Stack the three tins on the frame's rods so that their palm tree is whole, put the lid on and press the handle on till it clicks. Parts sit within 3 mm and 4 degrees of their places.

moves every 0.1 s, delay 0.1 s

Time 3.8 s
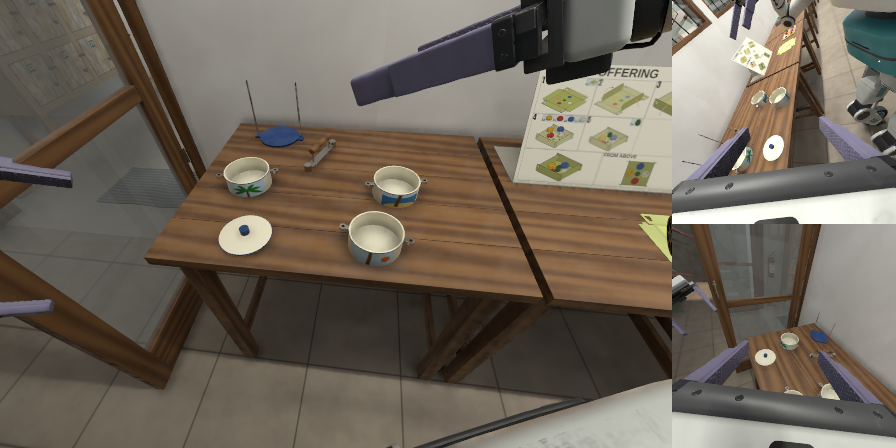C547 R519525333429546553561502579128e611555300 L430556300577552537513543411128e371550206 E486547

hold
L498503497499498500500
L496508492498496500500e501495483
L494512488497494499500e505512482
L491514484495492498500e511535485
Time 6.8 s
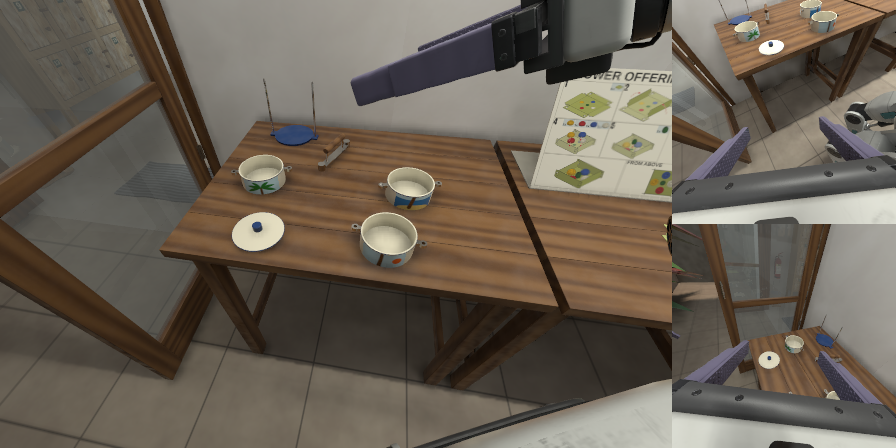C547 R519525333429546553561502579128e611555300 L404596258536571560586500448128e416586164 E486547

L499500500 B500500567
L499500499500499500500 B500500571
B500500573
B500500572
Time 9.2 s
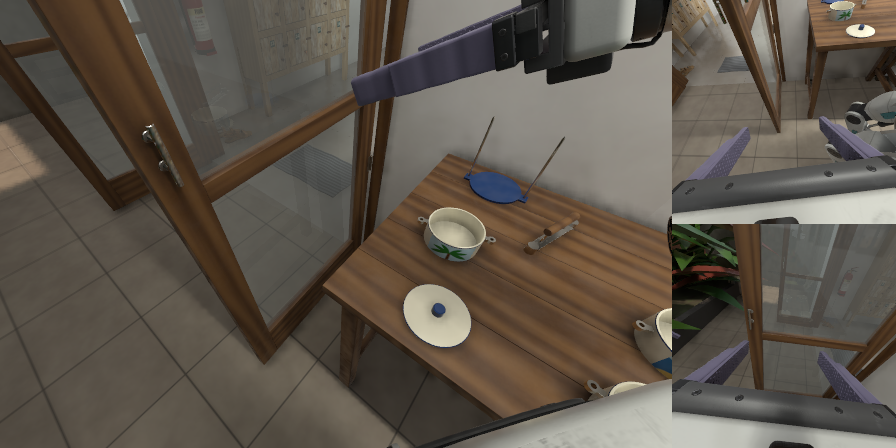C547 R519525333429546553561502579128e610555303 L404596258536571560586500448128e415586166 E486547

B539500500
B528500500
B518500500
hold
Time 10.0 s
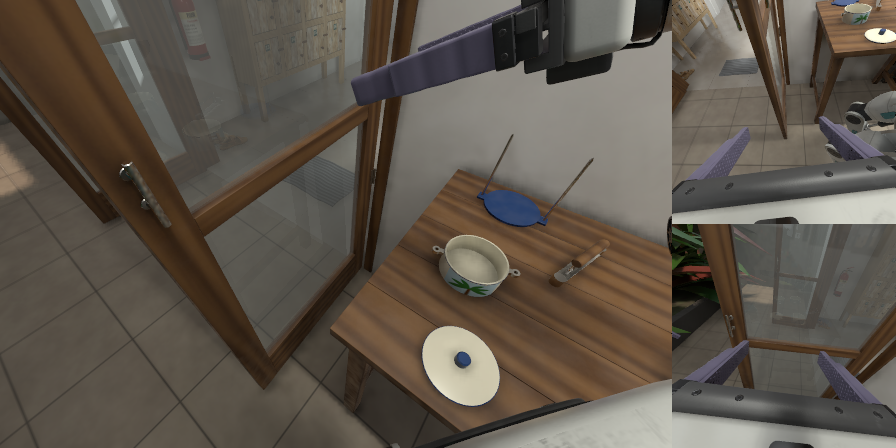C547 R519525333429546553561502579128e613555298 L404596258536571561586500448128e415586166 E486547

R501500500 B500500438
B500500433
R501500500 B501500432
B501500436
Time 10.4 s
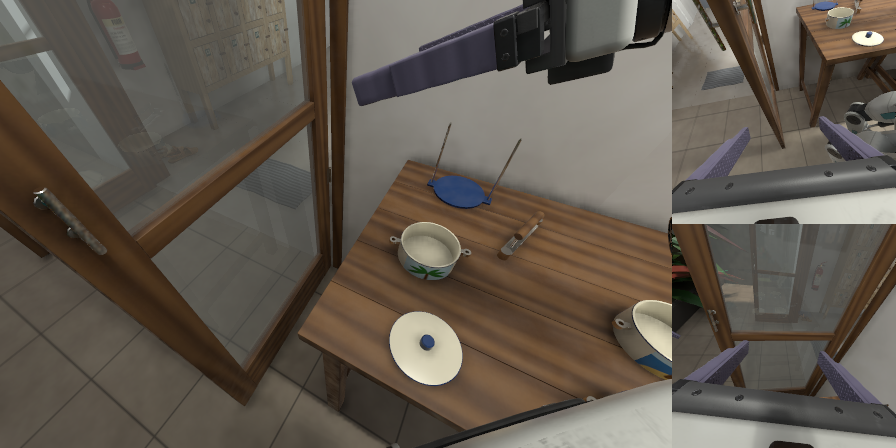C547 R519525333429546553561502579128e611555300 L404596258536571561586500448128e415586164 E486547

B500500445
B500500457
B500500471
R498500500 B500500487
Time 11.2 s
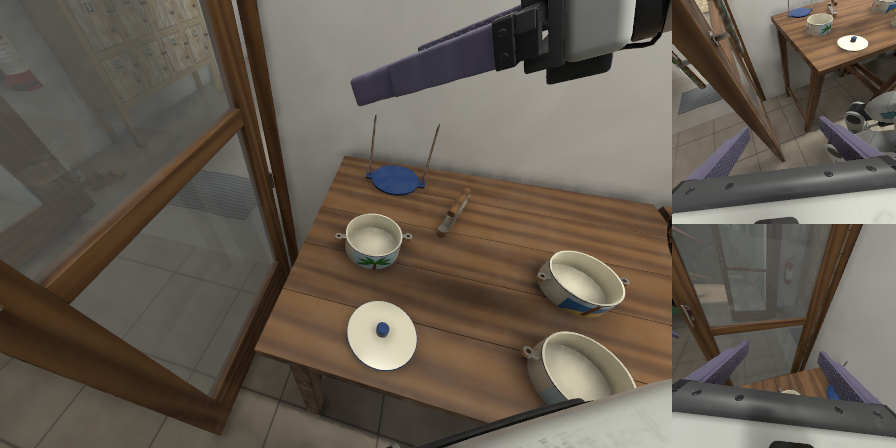C547 R519525333429546553561502579128e611555300 L404596258536571561586500448128e416586164 E486547

E499500
E484499
E455498
E422496
E397495
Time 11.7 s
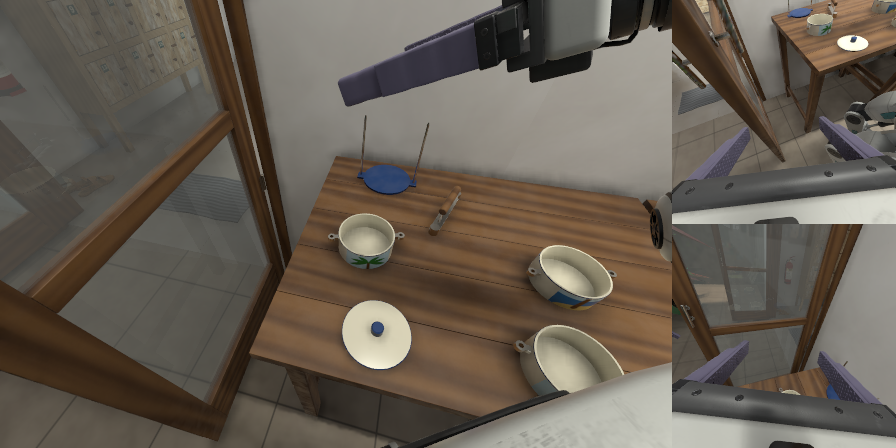C547 R513525334426546548556502583128e606555307 L402596252532571563589500454128e420586158 E482547

E390495
E402496
E433497
hold
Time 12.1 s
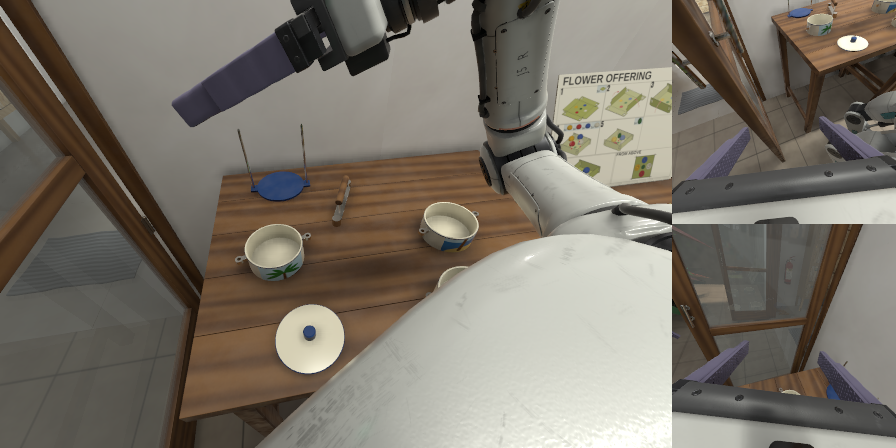C546 R465526326412546508510502599128e560555346 L405596202499571571600500501128e464587128 E454546

hold
hold
hold
hold
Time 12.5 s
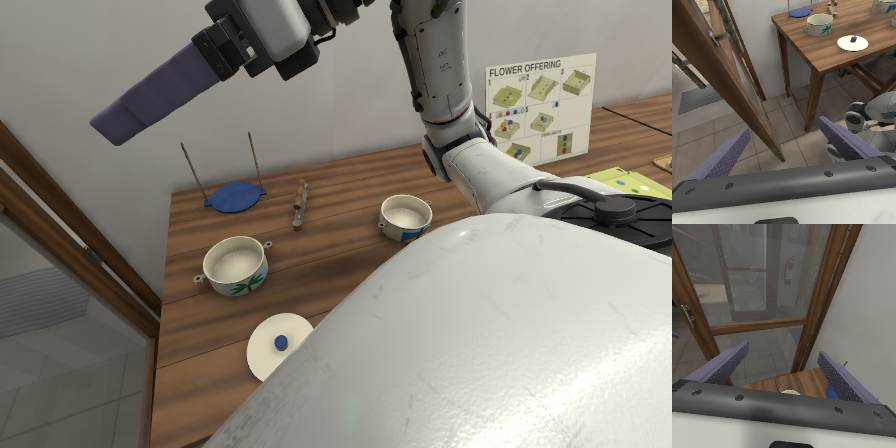C545 R457526322411546501502502600128e551556350 L408597194494571570600500509128e473587125 E450545

hold
R504503502
R509508505500500499500
R517514509500501498500
R525520513500501498500
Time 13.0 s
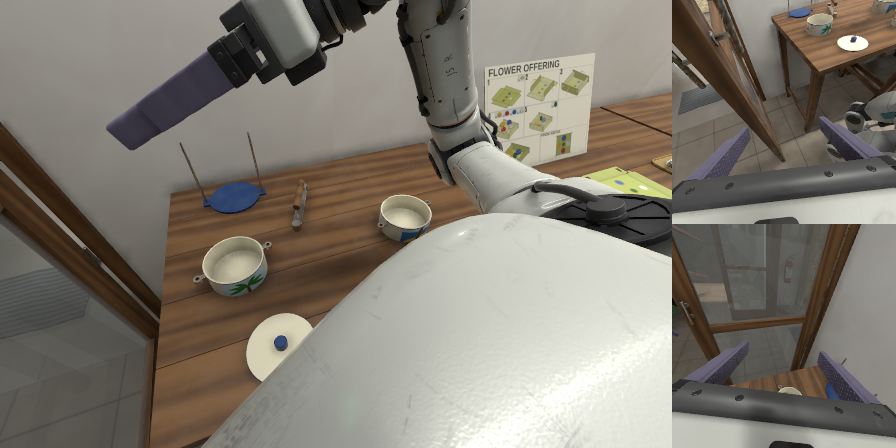C545 R461529324412547502503502600128e557558349 L408597194494571570600500509128e473587125 E450545

R532526517500502497500e537526483
R536530520500502496500e529535478
R538532521500502496500e519540474
R539533521500502495500e512541472
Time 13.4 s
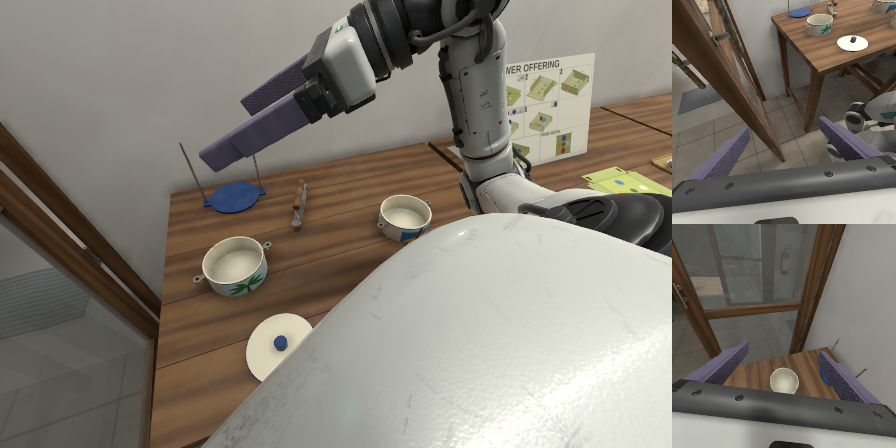C545 R474540332414550503505502600128e568568342 L408597194494571570600500509128e473587125 E450545

R539533521500502495500e516534470
R538533520499502495500e528524467
R538532521499502496500e536515465
R539532521500502496500e533512465
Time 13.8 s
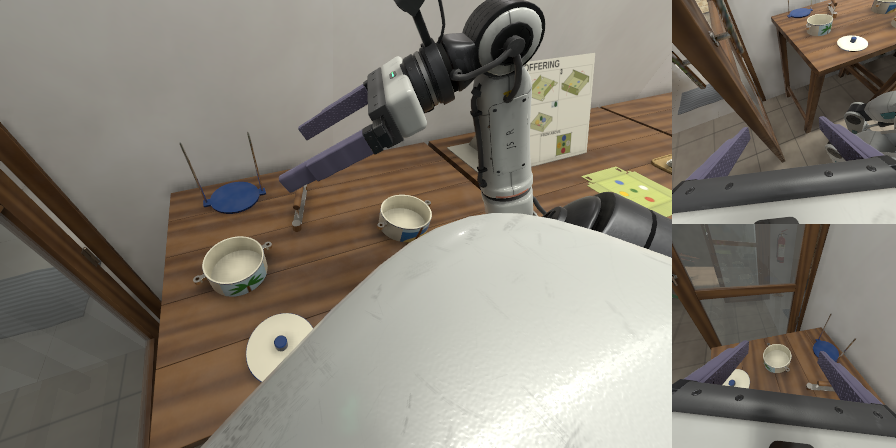C545 R493555342417555506508502600128e580585324 L408597194494571570600500509128e473587125 E450545

R539532521500502495500e528510466
R538532521500502495500e526506467
R538532521500502495500e524503468
R538532521500503496500e524499470
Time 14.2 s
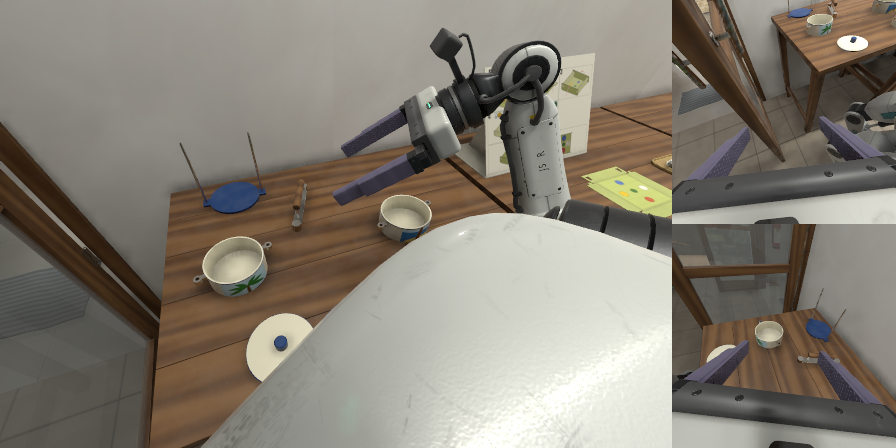C545 R510569351421560508511502599128e591588310 L408597194494571570600500509128e473587125 E450545

R538532521500503496500e518499474
R539532521500502496500e512500479
R539531521500502496500e515494481
R538531521500502495500e514493484
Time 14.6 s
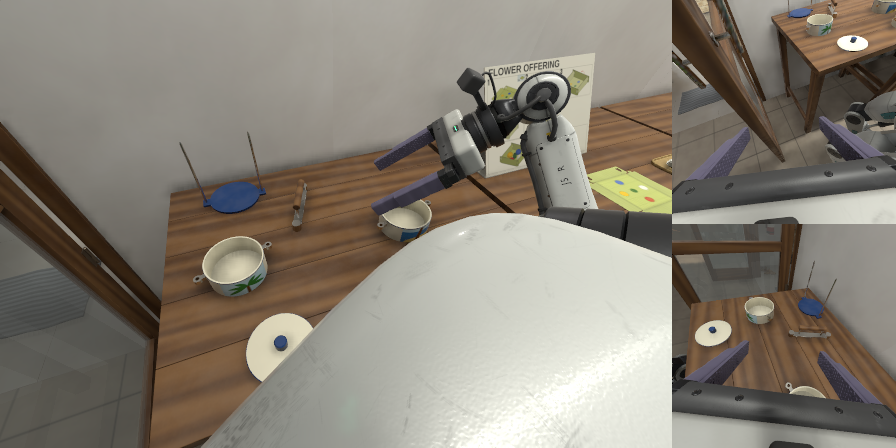C545 R527583360424564510514501599128e598588299 L408596194494571570600500509128e473587125 E450545

R538531520500502495500e508496489
R538532520500503496500
R536530519500503496500
R532527518500502496500
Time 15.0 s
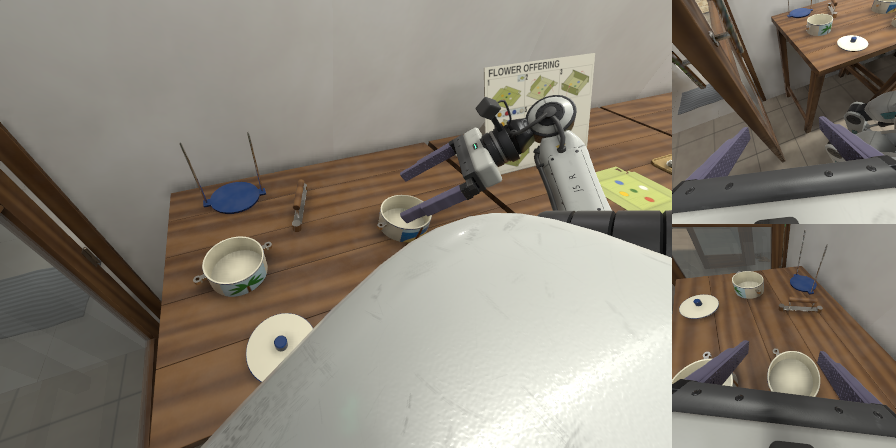C545 R544597369428568512517500599128e601587295 L408597194494571570600500509128e473587125 E450545

R524521514500501497500
R515516509500501498500
R506509504
R500505501500501499500
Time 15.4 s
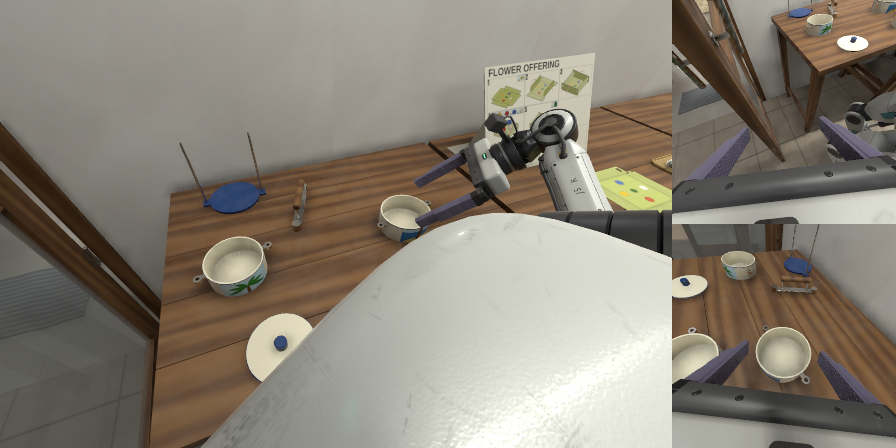C545 R551604373430570513518500598128e601586295 L408597194494571570600500509128e473587125 E450545

hold
R499501500
hold
hold
hold
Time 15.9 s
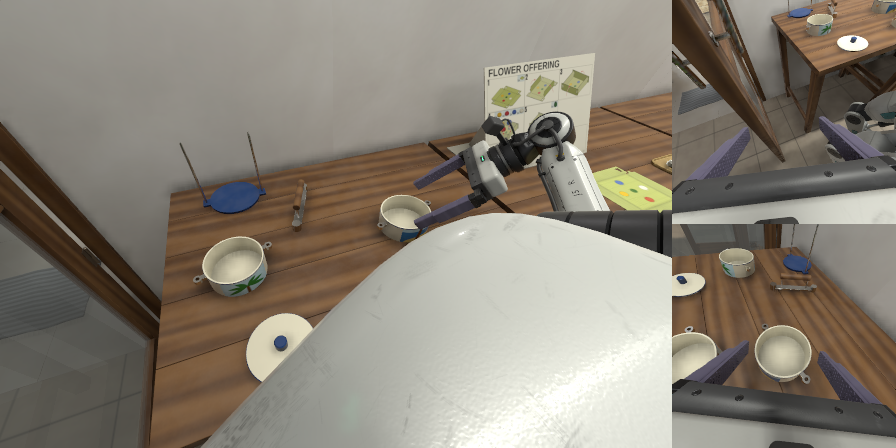C545 R550604373431571513519500598128e601586295 L408597194494571570600500509128e473587125 E450545

R497506501
R493514502
R489520502
R487523502
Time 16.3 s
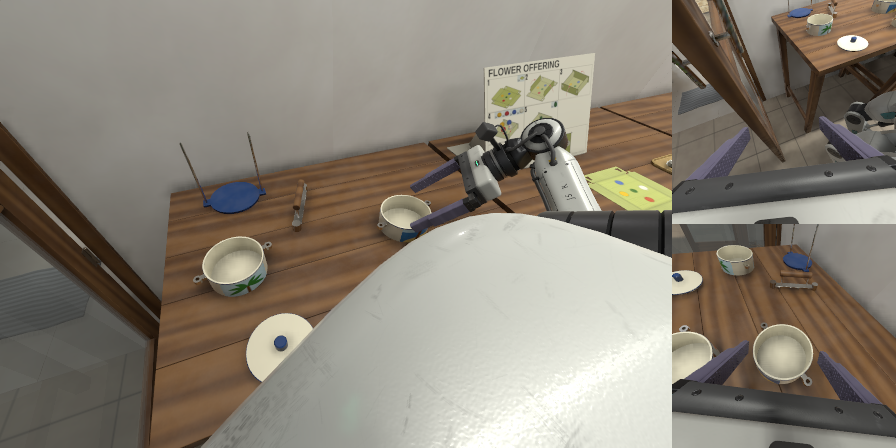C545 R548610373431571513519500598128e600588294 L408597194494571570600500509128e473587125 E450545

R488521502
R491517502
R495512501
R497507501
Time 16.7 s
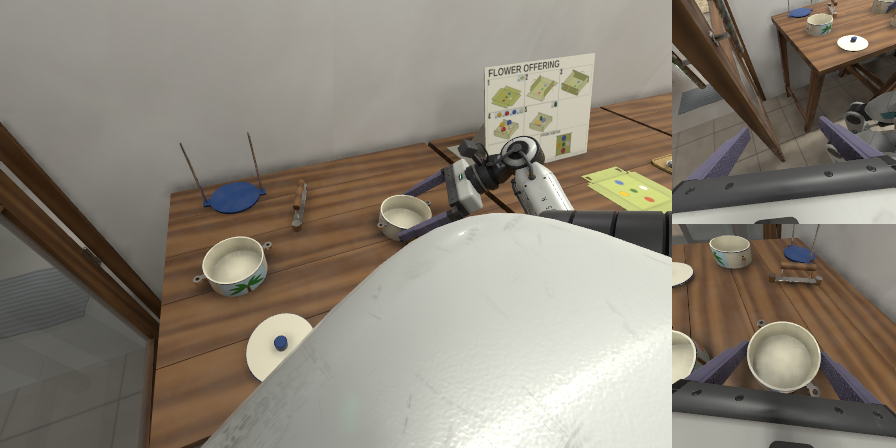C545 R544617374431571513519500598128e598590293 L408597194494571570600500509128e473587125 E450545

hold
hold
R500500500500500500460
R500500500500500500460
R500500500500500500460
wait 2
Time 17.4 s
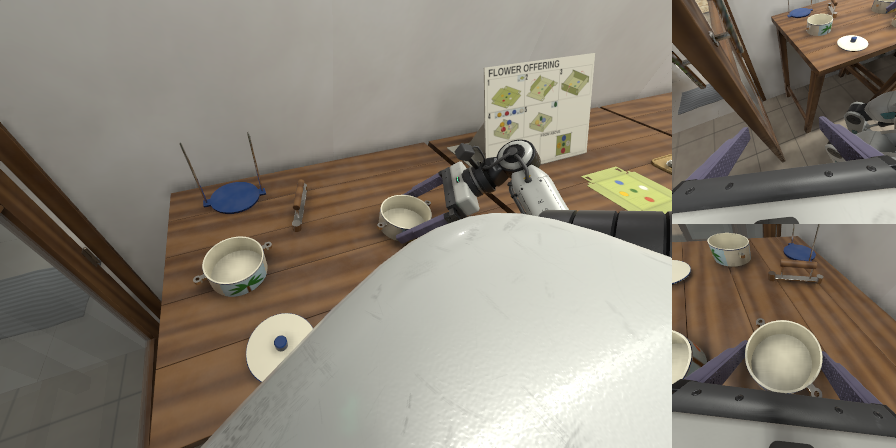C545 R543618374431571513519500598128e598590293 L408597194494571570600500509128e473587125 E450545

R500500500500500500490
R500499500500500500490
R500499500500500500490
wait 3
R500500500
hold
hold
R499486500
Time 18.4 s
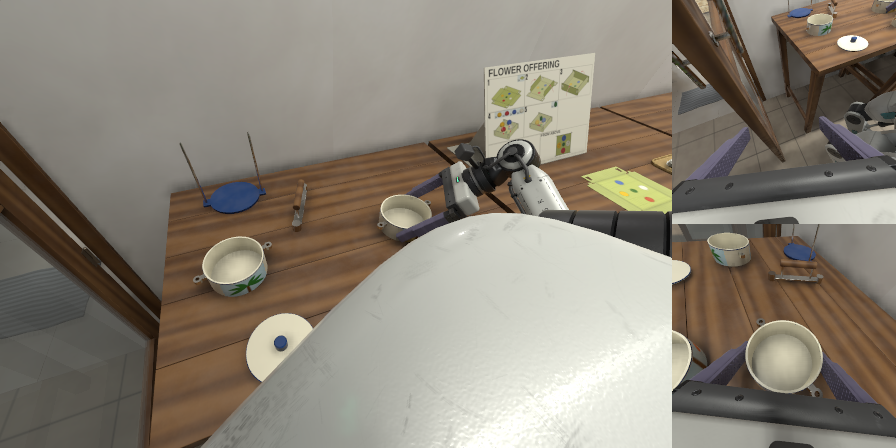C545 R543618374431571513519500598119e598590294 L408597194494571570600500509128e473587125 E450545

R496473501
R484468504500501500500
R470470507e495496520
R460472510500502500500e492497525
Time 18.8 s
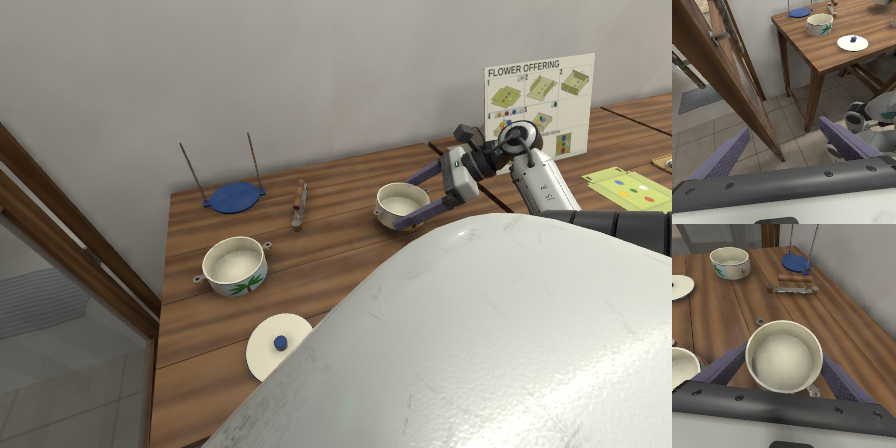C545 R536606376431571514520500598119e598588299 L408597194494571570600500509128e473587125 E450545

R456474511500503500500
R455474510
R456475510501502501500
R455475511501503501500
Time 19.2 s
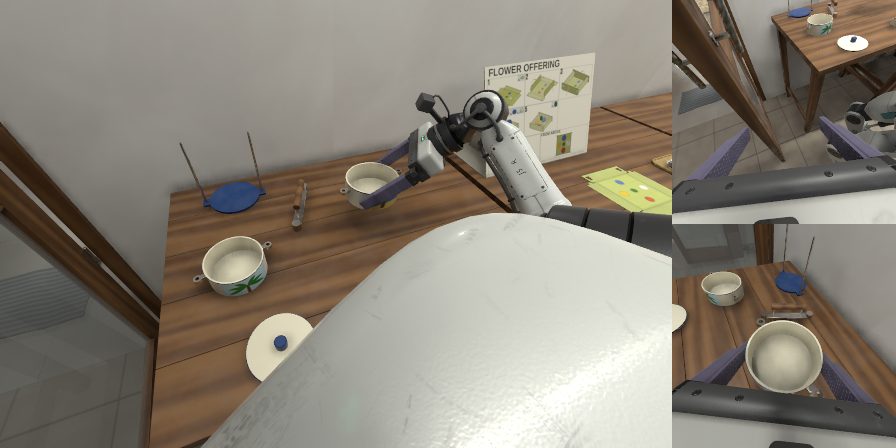C545 R517595381432571516523500597119e595583312 L408596194494571570600500509128e473587125 E450545

R455474511500503501500
R455474511500503501500
R455475511
R455475511501502501500
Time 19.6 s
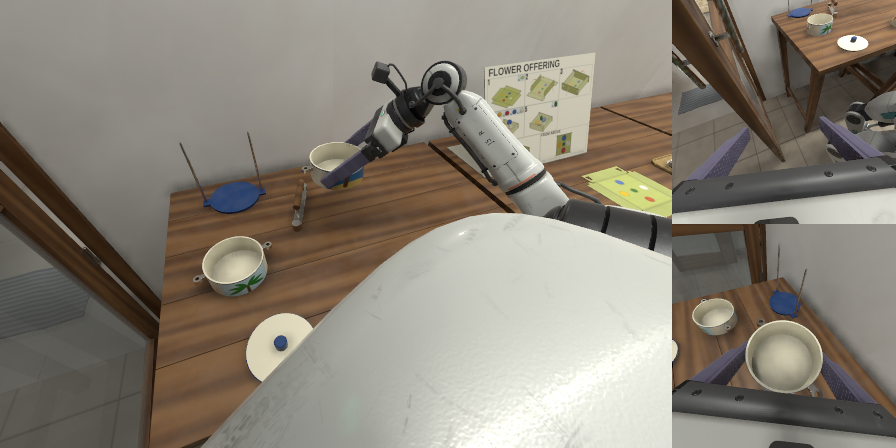C545 R497584385432571519527500596119e590572327 L408596194494571570600500509128e473587125 E450545

R455475510501503501500e483466532
R460477509500503501500
R465479510500502501500
R466481510500502501500e469495519
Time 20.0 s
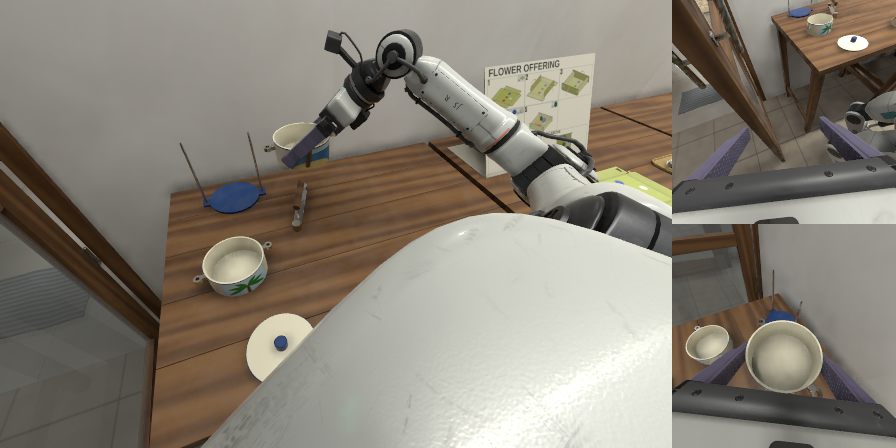C545 R480575389433572521531500595119e583558340 L408597194494571570600500509128e473587125 E450545

R461481511501503501500e453510518
R455483510
R453486511500502501500
R452490511500503501500
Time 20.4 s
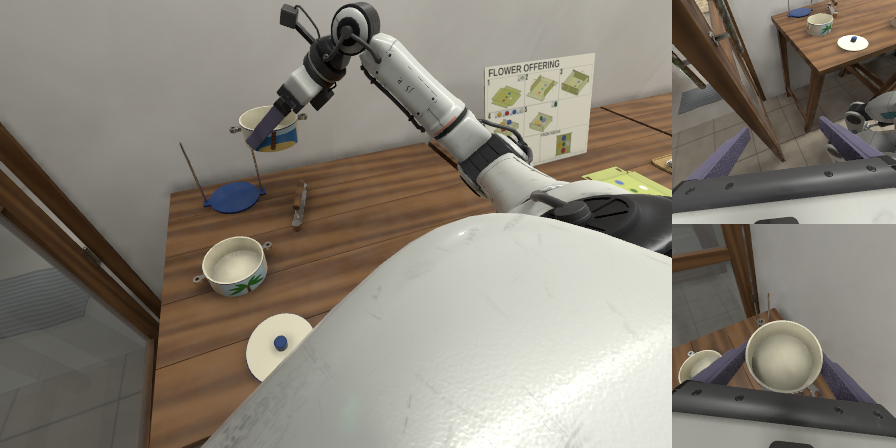C545 R464568393434571523534500594119e567561346 L408597194494571570600500509128e473587125 E450545

R451496511501503500500
R451500511501503500500
R453503511
R459504510501502501500
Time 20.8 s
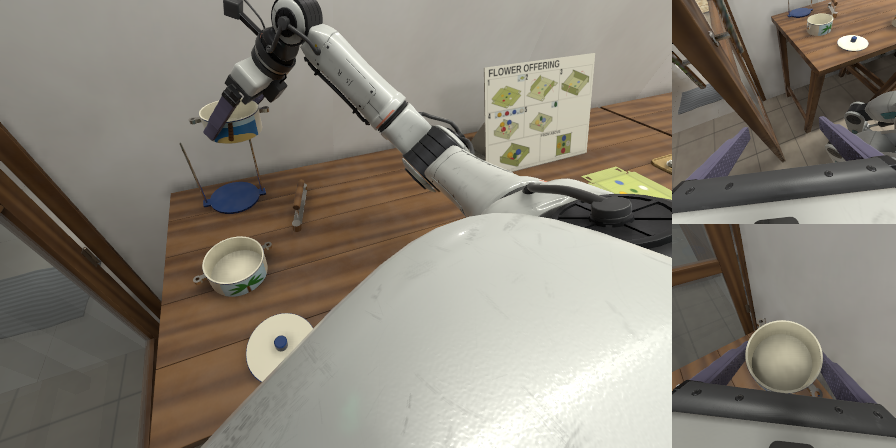C545 R443567398435571526538500593119e544560349 L408597194494571570600500509128e473587125 E450545

R471505507501502501500
R482505504
R492504503
R498503501
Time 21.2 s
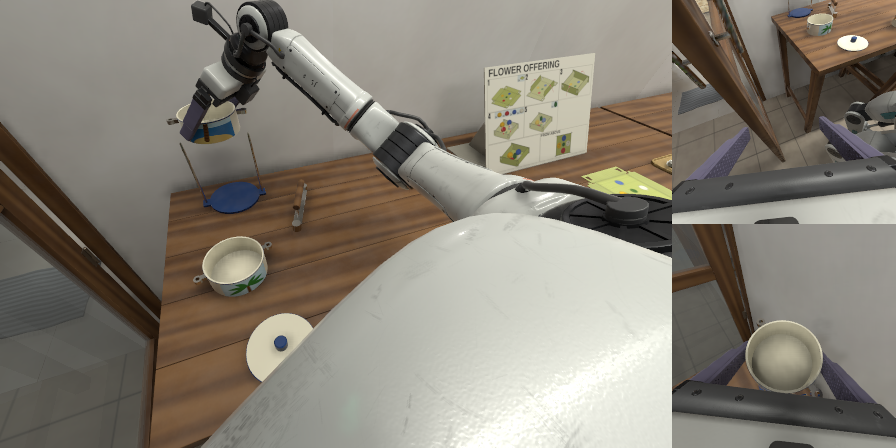C545 R431569401435571528539500592119e531558348 L408597194494571570600500509128e473587125 E450545

R501502500
R501501500
hold
hold
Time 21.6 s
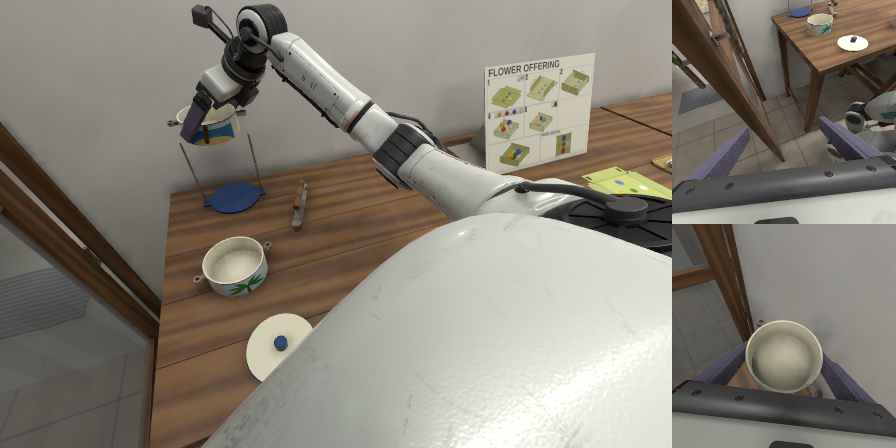C545 R431570401435571528539500592119e531558348 L408597194494571570600500509128e473587125 E450545

R500504500
R500510500
R501517500
R501521500
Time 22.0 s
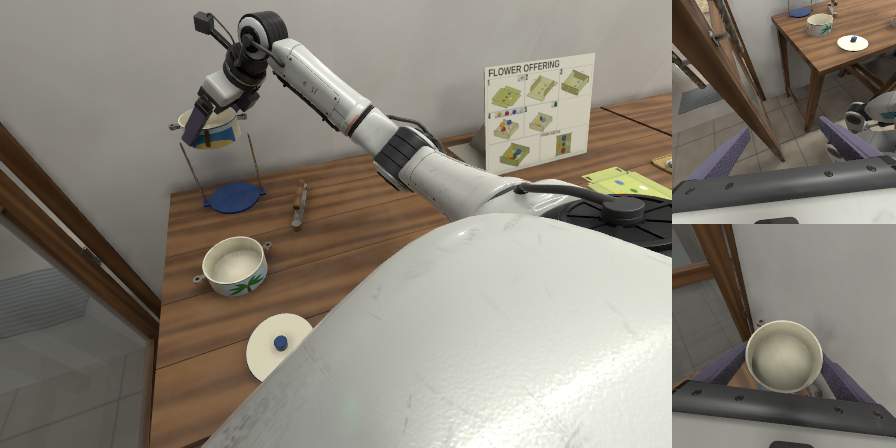C545 R431574401435571528539500592119e533560347 L408597194494571570600500509128e473587125 E450545

R500520500
R500518499499501500500
R500518499
R500522500500500500500
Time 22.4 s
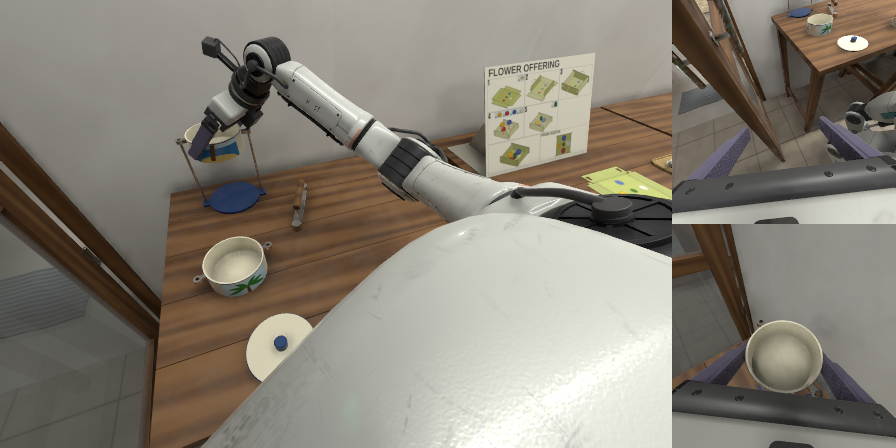C545 R431582401435571528540501592119e534563347 L408597194494571570600500509128e473587125 E450545

R500528500e503515494
R501534500
R500536500
R500536500
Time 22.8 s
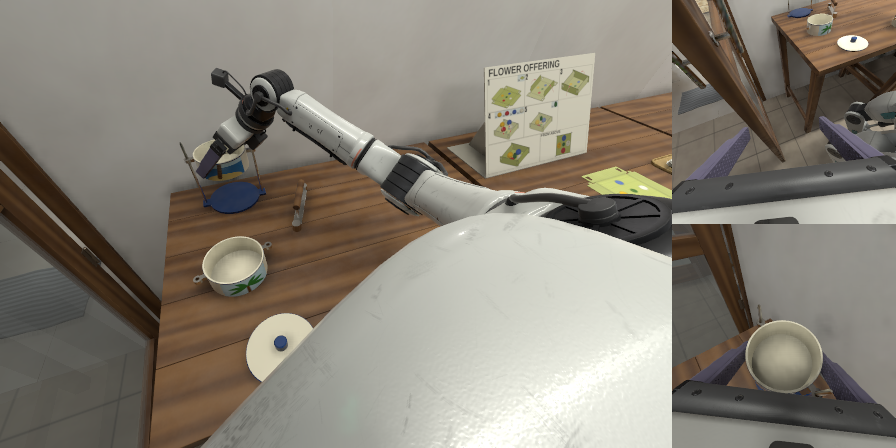C545 R431597401435571528540500592119e536570344 L408597194494571570600500509128e473587125 E450545

R500537499
R500536499
R500530500
R500522500
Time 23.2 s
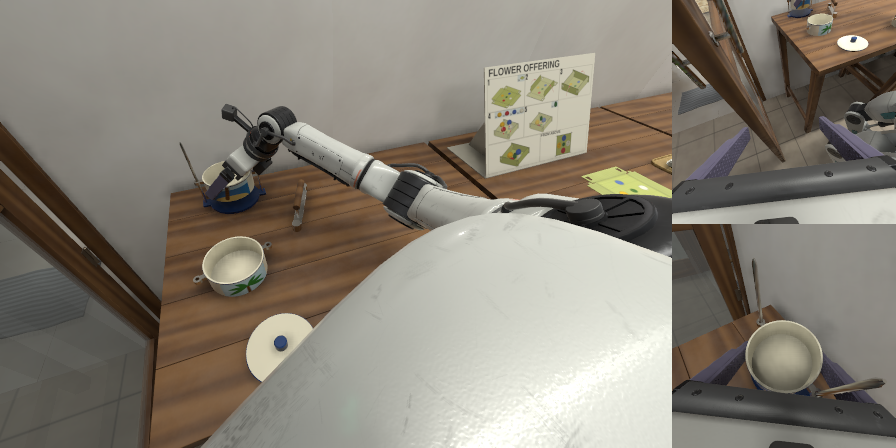C545 R431611401435571528540500592119e537575341 L408597194494571570600500509128e473587125 E450545

R501513500
R500507500500500500510
hold
hold
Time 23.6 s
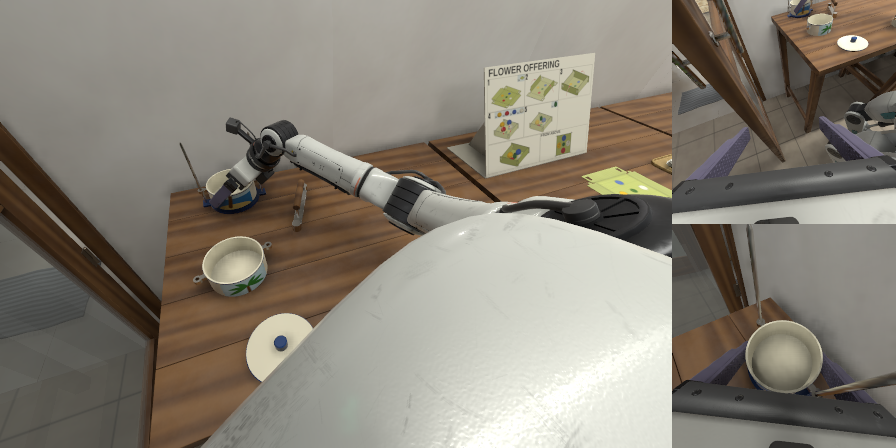C545 R431616401435571528540500592119e537577340 L408597194494571570600500509128e473587125 E450545

hold
hold
hold
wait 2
R504496498
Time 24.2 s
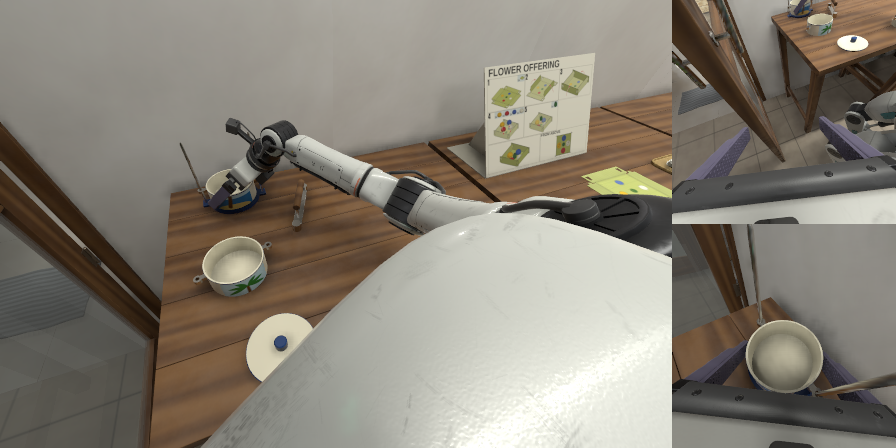C545 R431616401435571528540500592128e537577340 L408597194494571570600500509128e473587125 E450545

R508491496
R515484494
R522477490
R529470488
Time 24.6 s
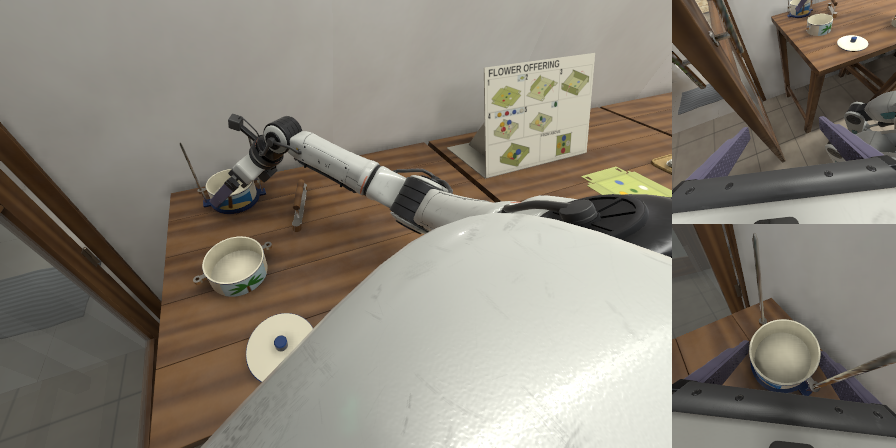C545 R436611399435571528540500592128e545576341 L408597194494571570600500509128e473587125 E450545

R533468486
R537472485e538492501
R540478485500500500500
R543486485500501501500
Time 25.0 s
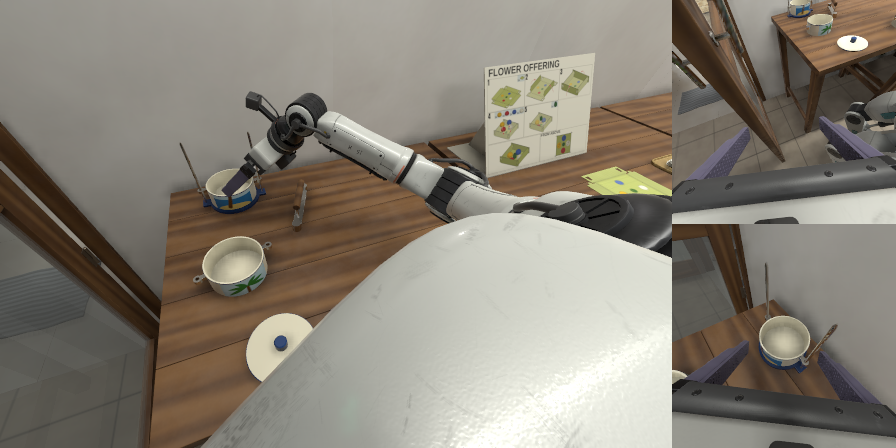C545 R451598393435571528540500592128e562572342 L408596194494571570600500509128e473587125 E450545

R544492485
R540498486500501500500
R535501489500501500500
R532503490499501501500e540463491
